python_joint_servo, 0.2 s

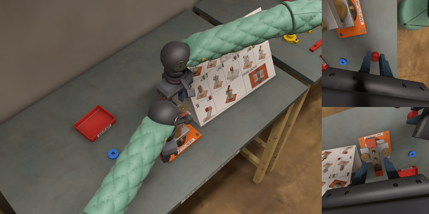R joints -42 146 60 103 -53 83 -114, 709 -122 1085, -1 0 -100, 17 98 0, 44. L joints 114 32 -94 112 -68 91 -44, 644 20 1006, 0 1 -100, -84 54 1, 21. Torso joints 454. Base. Camera 257 504 2060, 39 -47 -79, -79 -61 -2
right.servo_j([-0.738, 2.544, 1.047, 1.803, -0.924, 1.453, -1.985])
right.gripper.move(0.044)
left.servo_j([1.997, 0.566, -1.642, 1.954, -1.185, 1.592, -0.769])
left.gripper.move(0.021)
torso.move(0.454)
base.move(0.000, 0.000, 0.000)

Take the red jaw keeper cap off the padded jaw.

right.servo_j([-0.758, 2.539, 1.032, 1.831, -0.949, 1.411, -1.970])
left.servo_j([1.985, 0.570, -1.692, 1.983, -1.221, 1.530, -0.596])
left.gripper.move(0.000)
torso.move(0.455)
